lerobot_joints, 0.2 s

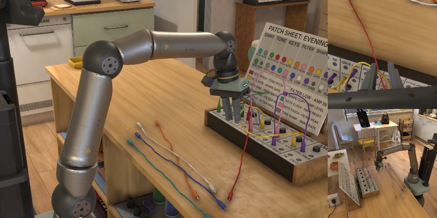R joints -3 10 -3 87 -6 75 -18, 539 -24 142, 14 -12 -98, -32 93 -16, 21. Torso joints 269. Base. Camera -234 -982 677, 45 80 -39, 87 -49 0
{"j1.pos": -2.7, "j2.pos": 10.3, "j3.pos": -2.9, "j4.pos": 86.6, "j5.pos": -6.3, "j6.pos": 75.0, "j7.pos": -18.4, "grip.pos": 19, "t1.pos": 269.3, "forward.pos": 0.0, "left.pos": 0.0, "turn_left.pos": 0.0}

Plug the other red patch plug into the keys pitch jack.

{"j1.pos": -1.5, "j2.pos": 15.8, "j3.pos": -3.6, "j4.pos": 81.9, "j5.pos": -11.7, "j6.pos": 87.6, "j7.pos": -27.7, "grip.pos": 19, "t1.pos": 269.3, "forward.pos": 0.1, "left.pos": 0.0, "turn_left.pos": 0.0}
